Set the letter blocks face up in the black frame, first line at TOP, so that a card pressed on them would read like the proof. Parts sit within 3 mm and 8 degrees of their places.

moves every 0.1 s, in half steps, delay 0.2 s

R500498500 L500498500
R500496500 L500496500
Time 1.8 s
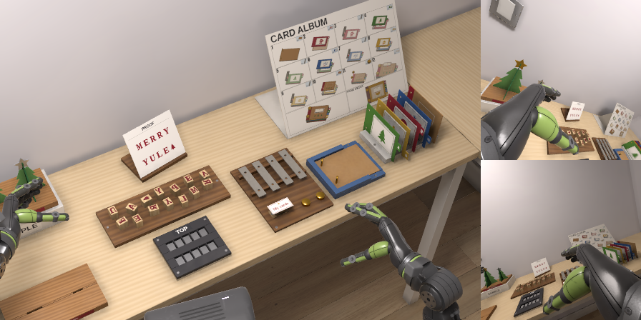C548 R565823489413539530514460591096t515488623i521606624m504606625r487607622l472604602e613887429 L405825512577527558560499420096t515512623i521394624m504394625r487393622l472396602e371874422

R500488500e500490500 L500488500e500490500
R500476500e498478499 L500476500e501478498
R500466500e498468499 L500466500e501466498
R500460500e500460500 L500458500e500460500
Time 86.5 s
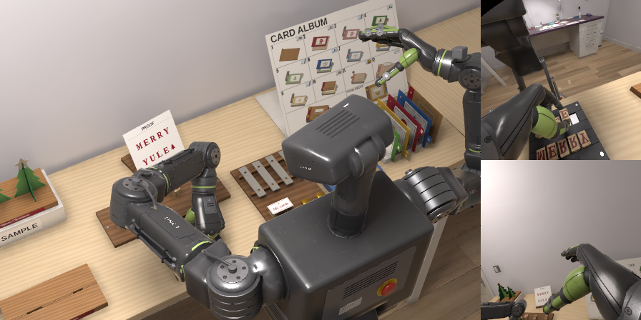C548 R580773572408539491475461588096t515488623i521606624m504606625r487607622l472604602e648836536 L479877519462590477450501586010t515471624i515436625m507455563r490457556l478458551e453806495

hold
hold
L498500499
L500502500502498501500t500489497
L500506500
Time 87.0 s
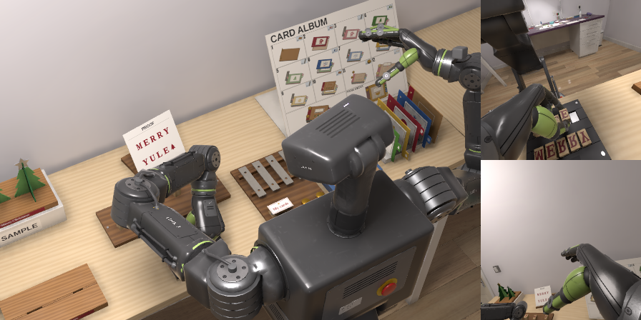C548 R580773572408539491475461588096t515488623i521606624m504606625r487607622l472604602e648836536 L479879519462590477450501586010t515471624i515436625m507455563r490457556l478458551e454807495

L498508499500498500500
L499510497
L499508497
L499508497
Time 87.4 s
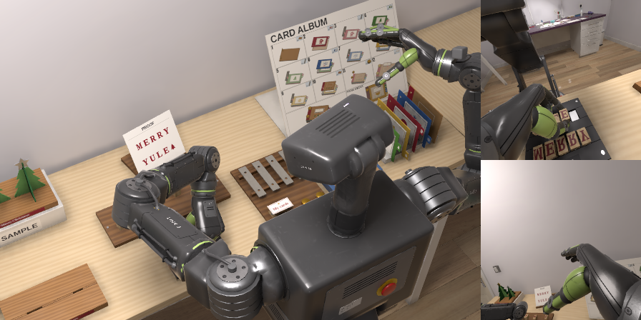C548 R580773572408539491475461588096t515488623i521606624m504606625r487607622l472604602e648836536 L479881519462589477448500586010t515471624i515436625m507455563r490457556l478458551e454808496

L499506497
hold
hold
L499498497t500494498i501507498
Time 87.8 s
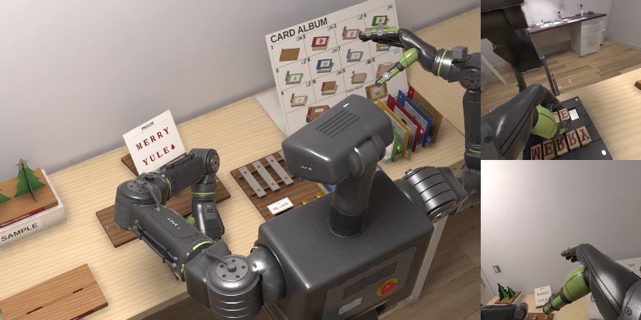C548 R580773572408539491475461588096t515488623i521606624m504606625r487607622l472604602e648836536 L479883519462589477448500586010t515471624i515436625m507455563r490457556l478458551e455809496

Lt500499500i500501500
L499496497t500502500i500498500
L499494497t500503500i500497500
L499492497
L499488497
L498478499i500498500m500501505r500501502l500501501
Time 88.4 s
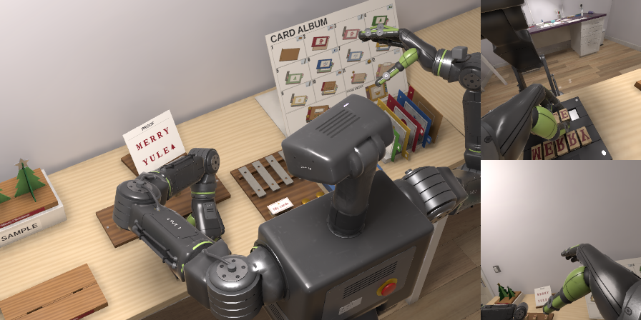C548 R580773572408539491475461588096t515488623i521606624m504606625r487607622l472604602e648836536 L479882519462589477448500586014t514473624i515433625m507455563r490457556l478458551e454809496

L498470499500498500500t500501500m500502507r500502506l500502505
L498468499500490500500m499501508r500502504l500501504
L498470499500480500500m499500506r500503504l500501503
L498476499501464498500t501501501m499499504r500502504l501502503
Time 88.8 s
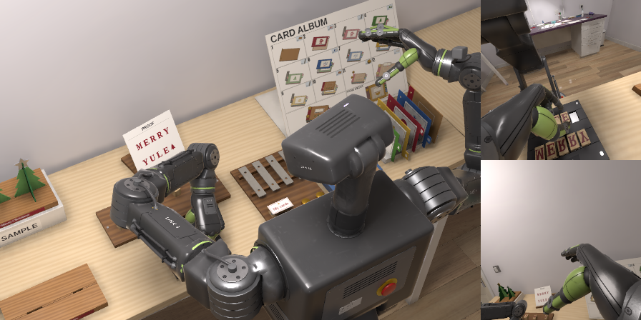C548 R580773572408539491475461588096t515488623i521606624m504606625r487607622l472604602e648836536 L479877519462590476447500585015t514474624i515431625m507457568r490459560l478460554e453807495

L496484499503448499500m500500502l501501503e474496477
L494492501501440498500m500500502e472498473
L494496501501440498500r500499501l500500502e470500467
L496498499500440500500r500499501
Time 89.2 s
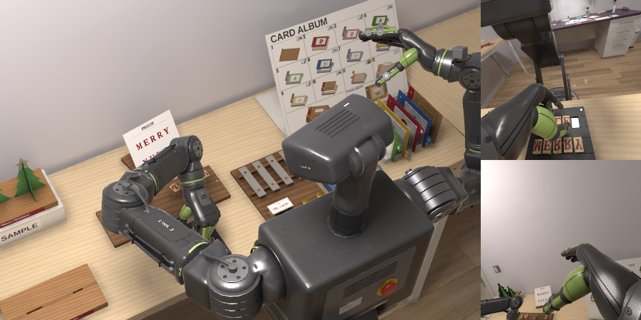C548 R580773572408539491475461588096t515488623i521606624m504606625r487607622l472604602e648836536 L479873519472590467423500564017t515476625i515430625m506457573r490461564l479461558e449805491

L496498499502438501500r500499501l500500501
L495500497503438499500r500499501
L495500497503440499500r500500501e463500445
L495498497503440499500
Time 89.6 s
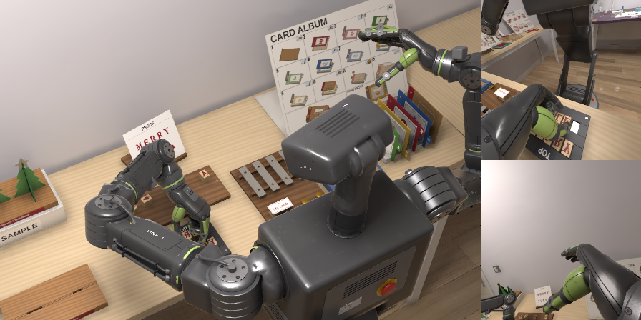C548 R580773572408539491475461588096t515488623i521606624m504606625r487607622l472604602e648836536 L479873519490590458402500522017t515476625i515430625m506457574r490460565l478461559e442806483

L493498495503440499500
L493498495501440498500e468496437
L495498497501440498500e471490433
L496498495502440501500
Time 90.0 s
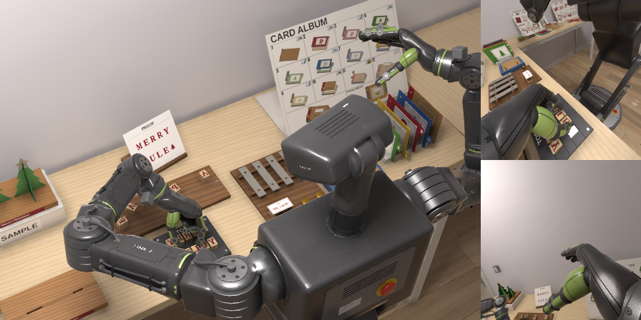C548 R580773572408539491475461588096t515488623i521606624m504606625r487607622l472604602e648836536 L478873519510591459403500476017t515476625i515430625m506457574r490460566l478461559e434806470

L497498493502440501500
L496498495502440501500
L496500495502440501500
L495498497502440501500e489482442
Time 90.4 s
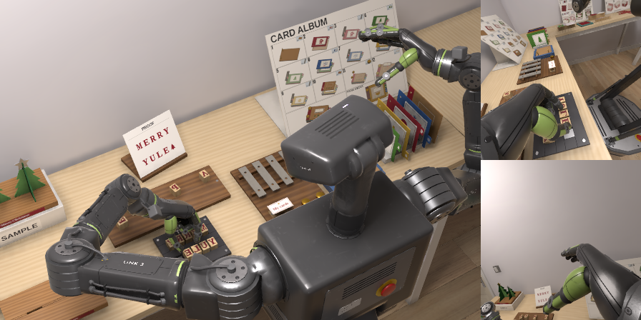C548 R580773572408539491475461588096t515488623i521606624m504606625r487607622l472604602e648836536 L478873519526591468424499435017t515476625i515430625m506457574r490460566l478461559e428804455

L492498502502438501500
L488498511501438503500
L486500517501440503500e496464485
L485498521502446501500e498466499
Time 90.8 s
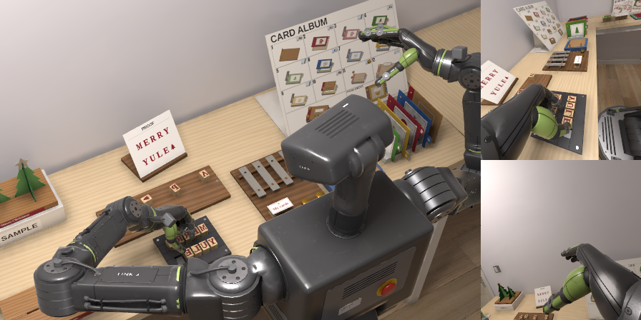C548 R580773571408539491475461588096t515488623i521606624m504606625r487607622l472604602e648836536 L477873520537592484462499408017t515476625i515430625m506457574r490460566l478461559e426800442

Re500502500 L485498521500454500500e499494494
L485498521500454500500e502528487
L482498522499448502500e503552478
L477498526501442503500e506556487
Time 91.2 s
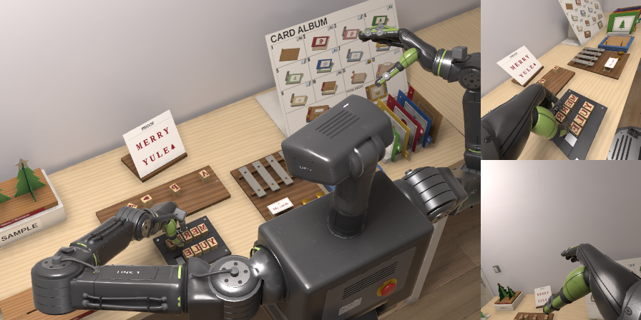C548 R580773572408539491475461588096t515488623i521606624m504606625r487607622l472604602e648836536 L474873525539592499499499400017t515476625i515430625m506457574r490460566l478461559e425796439

L475498529502438504500
L478496531501438503500
L480496532501438503500
L480498532501438503500
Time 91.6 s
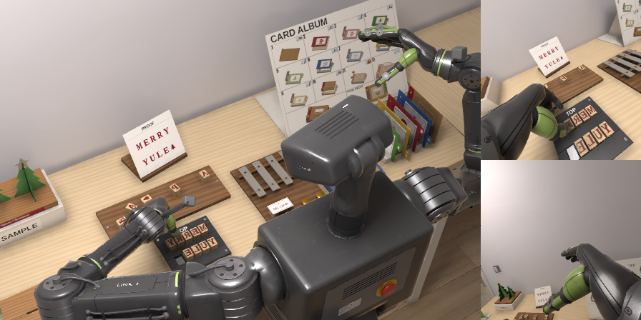C548 R580773571408539491475461588096t515488623i521606624m504606625r487607622l472604602e648836536 L469873532535592515541499409017t515476625i515430625m506457574r490460566l478461559e426806437

L481498531499438502500
L481498531499438502500e518528566
L483498532499438502500e520522572
L483500532499438502500e527522577
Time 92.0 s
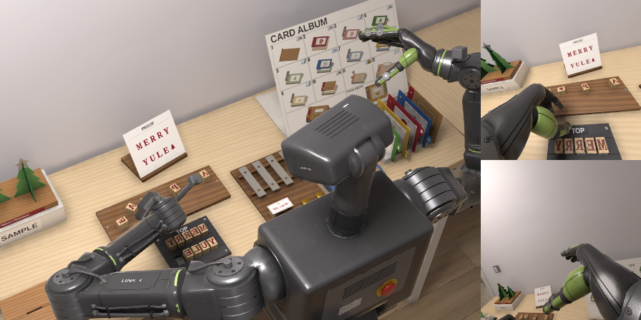C548 R580773572408539491475461588096t515488623i521606624m504606625r487607622l472604602e648836536 L464873540524593528578499437017t515476625i515430625m506457574r490460566l478461559e428814446

L483500532499438502500
L484500530497440501500e537518579
L486500531497440501500e541508582
L483496535497438501500e546506581
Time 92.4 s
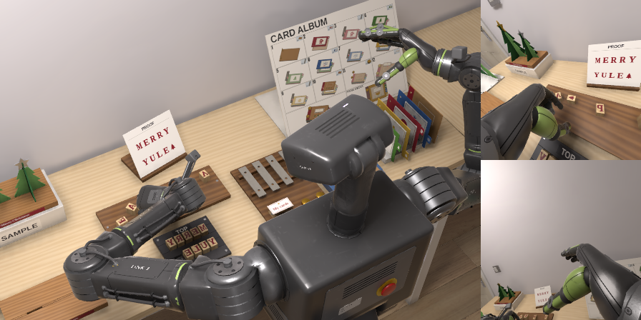C548 R580773572408539491475461588096t515488623i521606624m504606625r487607622l472604602e648836536 L459873547508593536598499480017t515476625i515430625m506457574r490460566l478461559e434819462

L482496534497438501500
L483500532497440501500
L485504529497440501500
L487504525499444502500
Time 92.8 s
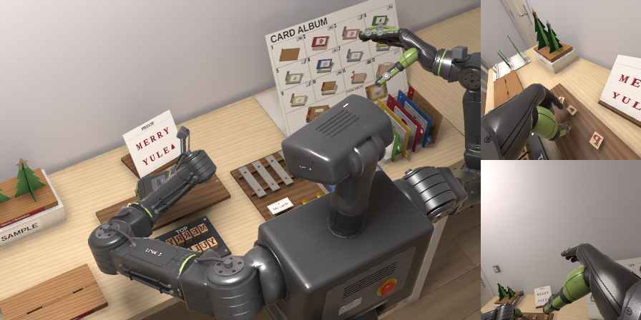C548 R580773572408539491475461588096t515488623i521606624m504606625r487607622l472604602e648836536 L455873555491594534596499526017t515476625i515430625m506457574r490460566l478461559e444822478

L491508516500460500500
L494512508500476500500
L496508502500490500500
hold
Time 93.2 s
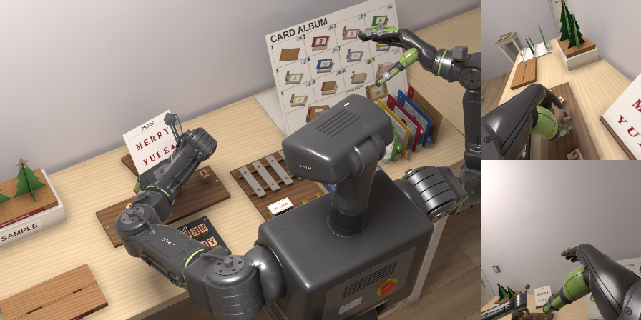C548 R580773572408539491475461588096t515488623i521606624m504606625r487607622l472604602e648836536 L452875560480594527581500559017t515476625i515430625m506457574r490460566l478461559e456824491

hold
hold
L495502494
L491506489
L491508489
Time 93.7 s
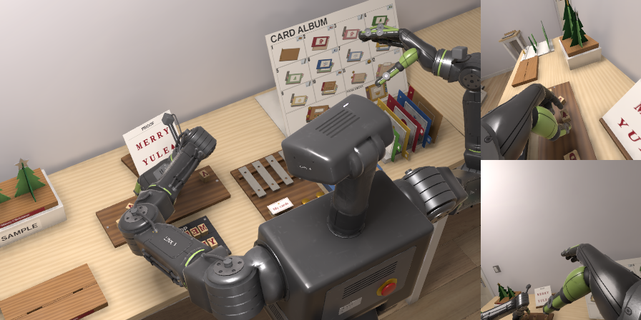C548 R580773572408539491475461588096t515488623i521606624m504606625r487607622l472604602e648836536 L452876560480594527579500561017t515476625i515430625m506457574r490460566l478461559e458824492

L493510493
L496514495
L498516496e503500502
L499514497
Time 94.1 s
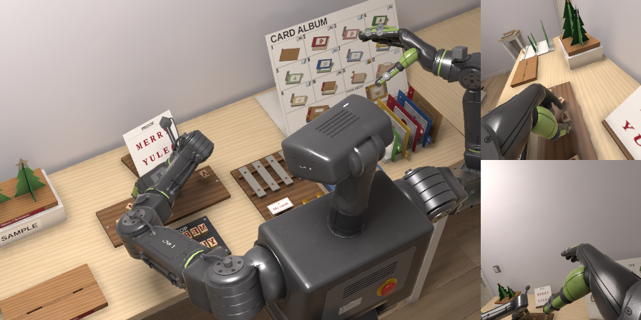C548 R580773572408539491475461588096t515488623i521606624m504606625r487607622l472604602e648836536 L450878559480594527579500561017t515476625i515430625m506457574r490460566l478461559e457825490

L499510497t500494500i500505500
hold
L499500497t500494500i500505500
Lt500499500i500501500
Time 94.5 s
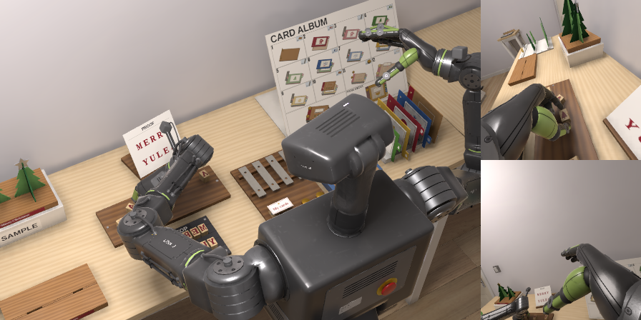C548 R580773572408539491475461588096t515488623i521606624m504606625r487607622l472604602e648836536 L450882559480594527579500561015t515474625i515431625m506457574r490460566l478461559e457826490

Lt500495498i500505498m500500499r500500499
Lt500490497i501510497m500500497r500500497l501499498
L498496499t501487496i502512496
L499490497i502511497m500500497r500500497l501499497
L499480497m500500497r500500497
L499468497t501489497m500500497r500500497l500500498
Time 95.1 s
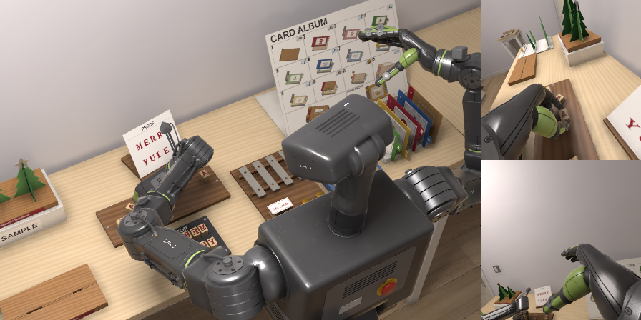C548 R580773572408539491475461588096t515488623i521606624m504606625r487607622l472604602e648836536 L450882559480594527579500561009t515470624i515435625m506457572r490460564l479461558e457826490

L499462497m500500497r500500497l500500498
L502468490500508500500
L506478480500518500500m500500497r500499497l500499498
L512486465502536501500
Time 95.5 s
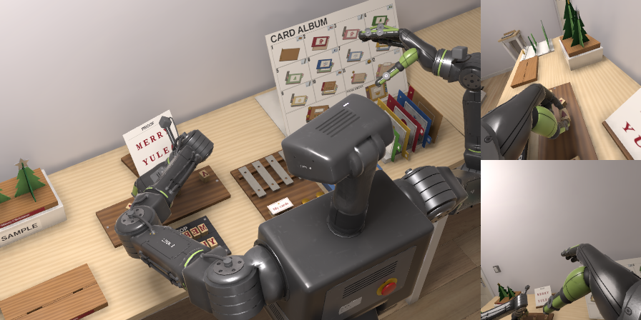C548 R580773572408539491475461588096t515488623i521606624m504606625r487607622l472604602e648836536 L450876559480594527579500561009t515470624i516435625m506457568r490460560l479460555e456824490

L520492450500550500500m500500497l500499498e442492440
L523496443500556500500m500499498r499499498l500499498
L522498444500558500500
L523498446500558500500
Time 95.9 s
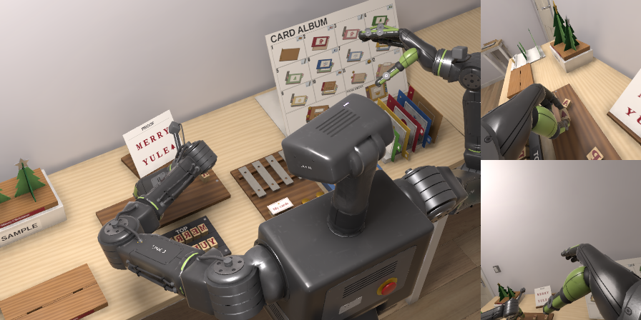C548 R580773572408539491475461588096t515488623i521606624m504606625r487607622l472604602e648836536 L454873552487594531592500539009t515470624i516435625m506457565r491459558l479459553e446823481

L523498446500558500500m500499499r500498499
L522498447500558500500e459476423
L522500447501556498500e464472422
L524498448501556498500e469474418
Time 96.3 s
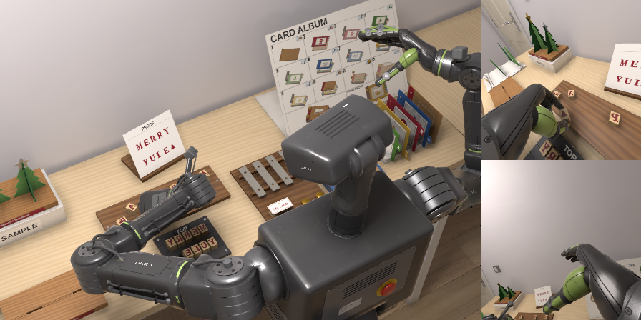C548 R580773572408539491475461588096t515488623i521606624m504606625r487607622l472604602e648836536 L459872540501594534600501495010t515470624i516435625m506456563r490458556l478458551e435821464

L524498448500558500500e475472417
L522498447500558500500
L521498449500558500500
L523502450500558500500
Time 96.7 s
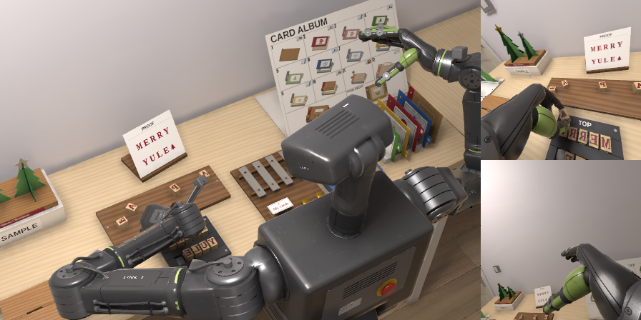C548 R580773572408539491475461588096t515488623i521606624m504606625r487607622l472604602e648836536 L465873529516594531588501453010t515470624i515435625m506455563r490457556l478458551e429814447

L524506451499554497500
L518510464499540497500
L510514478500526500500
L502518490500512500500
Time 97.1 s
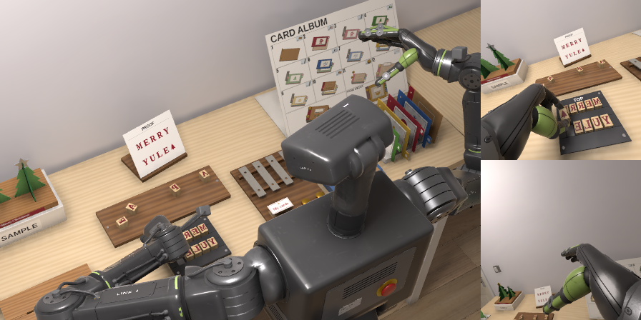C548 R580773571408539491475461588096t515488623i521606624m504606625r487607622l472604602e648836536 L471873518527594521560500420010t515470624i515435625m506455563r490457556l478458551e427808429

L501520496
L500520500
L500516500
hold
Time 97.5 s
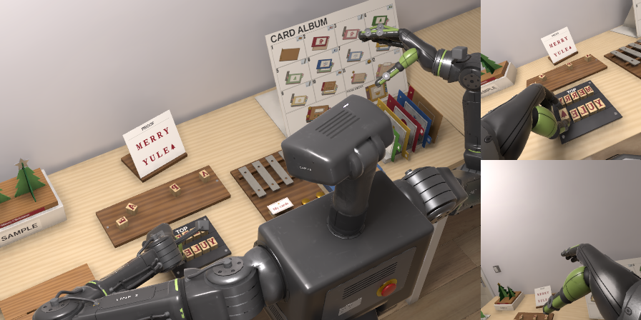C548 R580773571408539491475461588096t515488623i521606624m504606625r487607622l472604602e648836536 L472877515530594517550500413010t515470624i515435625m506455563r490457556l478458551e427808426

hold
hold
L500500500
L501504498500498500500
L499508497500496500500t502489497
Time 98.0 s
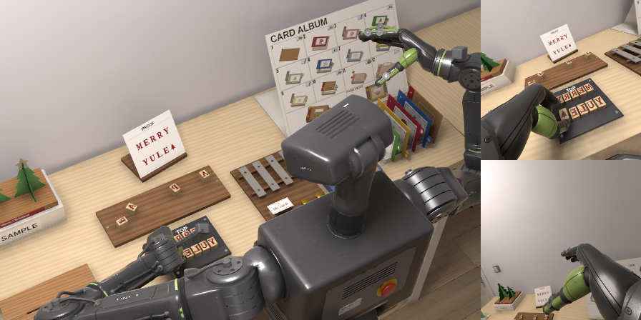C548 R580773571408539491475461588096t515488623i521606624m504606625r487607622l472604602e648836536 L472879515530594517550500414010t515470624i515435625m506455563r490457556l478458551e427809426

L499510497
L501510498
L500508500
L500506500
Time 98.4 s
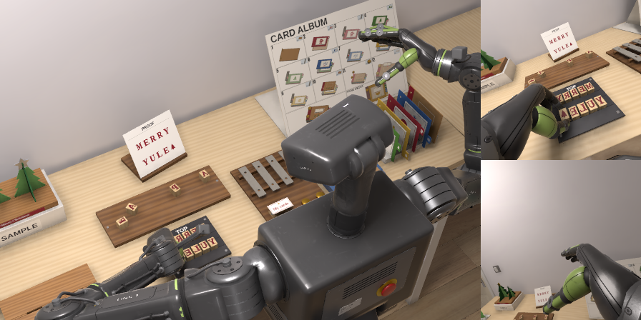C548 R580773571408539491475461588096t515488623i521606624m504606625r487607622l472604602e648836536 L472881515530594518552500414010t516470624i515435625m506455563r490457556l478458551e428811427

hold
hold
hold
Lt501494499i501506499
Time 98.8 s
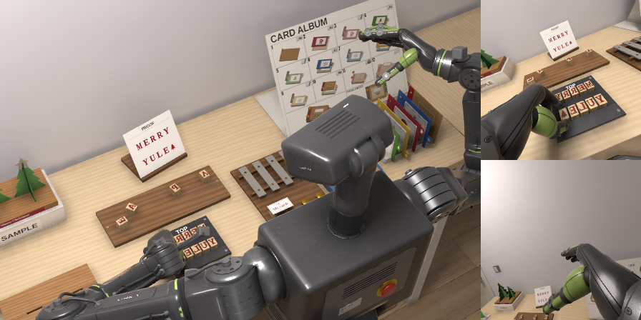C548 R580773571408539491475461588096t515488623i521606624m504606625r487607622l472604602e648836536 L473883515530594518552500414010t516470624i516435625m506455563r490457556l478458551e428811427

Lt500501500i500501500
L499496497t500502500i500498500e498492503
L499494497t500503500i500497500
L500490500
L500488500t500502500i500499500m500500501
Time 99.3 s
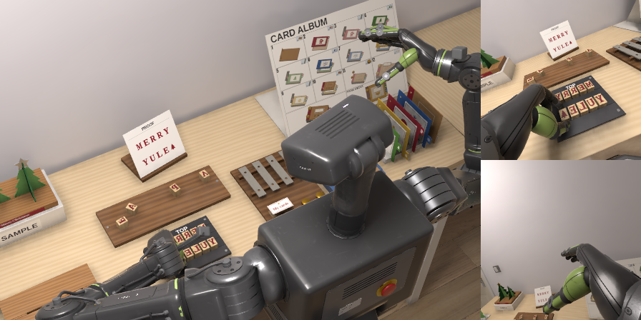C548 R580773571408539491475461588096t515488623i521606624m504606625r487607622l472604602e648836536 L472883515530594518552500414013t516472624i515433625m506455563r490457556l478458551e427811427

L499480497t500502500m500501505r500501502l500500503
L499470497t500504500i500498500m500502507r500502506l500501504
L493462495m500502508r500502504l501503504
L485456494t500505500i500496500m500500503r500501506l501502504
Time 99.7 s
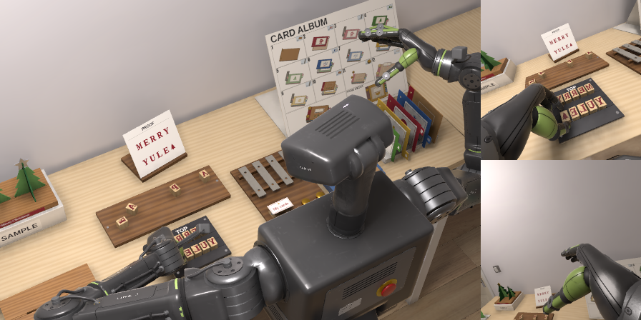C548 R580773571408539491475461588096t515488623i521606624m504606625r487607622l472604602e648836536 L472879515529594518552500415016t515474624i515432625m506456566r490458557l478458553e427809427

L468454490m500500502r500501505l500500503
L456454486t500504500i500496500m500500502l500500503
L451454483m500500503r500500502
L451454483500502500500t500504500i500496500r500500501
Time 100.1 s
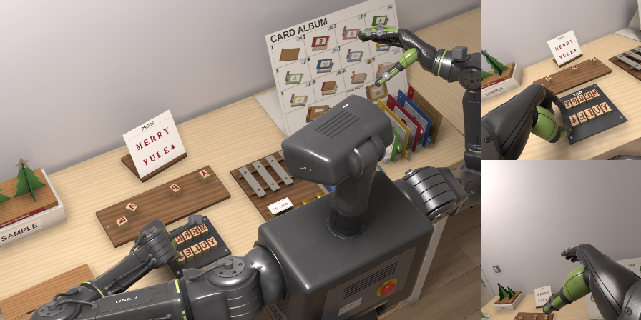C548 R580773572408539491475461588096t515488623i521606624m504606625r487607622l472604602e648836536 L467870513529594518552500415022t515479624i515427625m506457571r490460564l478460558e427804422

L450456485r500500501l501500501
L450454485t500504500i500496500
L451454483
L453458484
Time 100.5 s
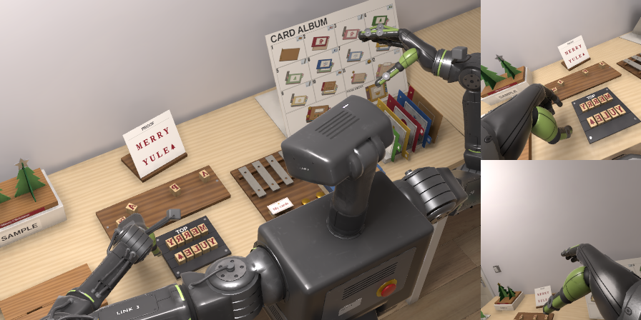C548 R580773571408539491475461588096t515488623i521606624m504606625r487607622l472604602e648836536 L456860510529594518551500414028t515483624i515423625m506457574r490460566l479461559e429798411

L464474489
L480490494
L491498496
hold
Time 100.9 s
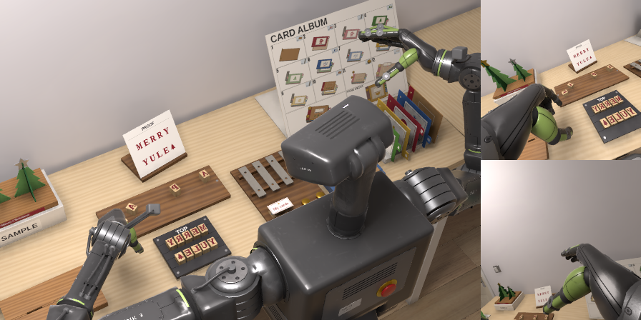C548 R580773571408539491475460588096t515488623i521606624m504606625r487607622l472604602e648836536 L447853507529594518551500414031t515485624i515421625m506457574r490460566l479461560e432795403

L500500500
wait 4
L503500499
hold
hold
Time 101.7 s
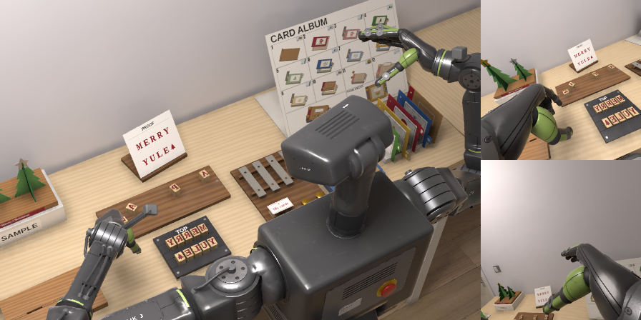C548 R580773571408539491475461588096t515488623i521606624m504606625r487607622l472604602e648836536 L446853507529594518551500414031t515485624i515421625m506457574r490460566l479461560e432795402

hold
hold
hold
hold
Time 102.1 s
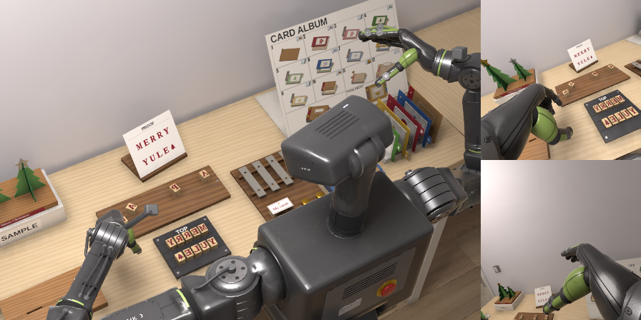C548 R580773571408539491475461588096t515488623i521606624m504606625r487607622l472604602e648836536 L447853507529594518551500414031t515485624i515421625m506457574r490460566l479461560e432795403

hold
hold
hold
hold
